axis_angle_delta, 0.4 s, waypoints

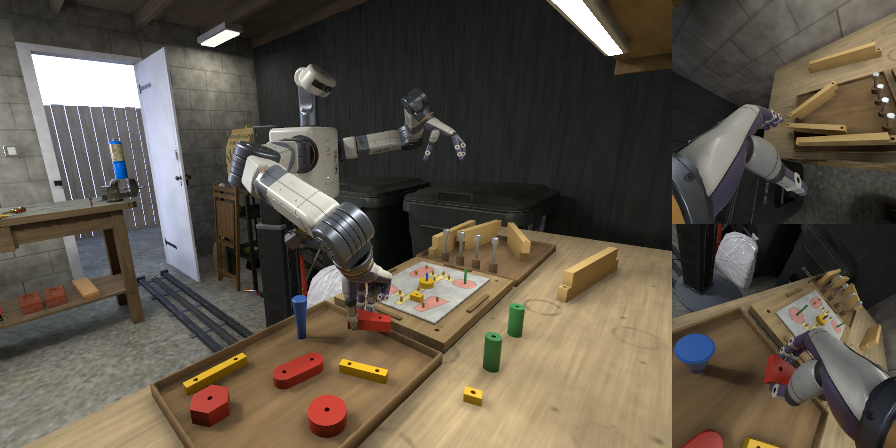R 390 -634 55, -1 0 -100, 14 99 0, 33, tips 15 20 124, 23 68 126, 6 68 125, -10 41 57, -22 41 52. L 528 46 314, 0 0 -100, -100 0 0, 96, tips 15 12 123, 21 -106 124, 4 -106 125, -13 -107 122, -28 -104 102. Base. Camera 533 -1194 384, -30 92 -24, 95 30 -4

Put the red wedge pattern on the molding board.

right position: 3.2 3.2 0.9; rotation: 0.00 -0.02 -1.00 29.3; gripper: 1.8; thumb: 0.2 2.1 -0.5; index: -0.2 -1.1 -0.3; middle: 0.0 -1.0 -0.3; ring: 0.0 0.1 0.0; little: 0.0 0.1 -0.1
left position: 0.0 0.0 0.0
base: 0.0 0.0 0.0
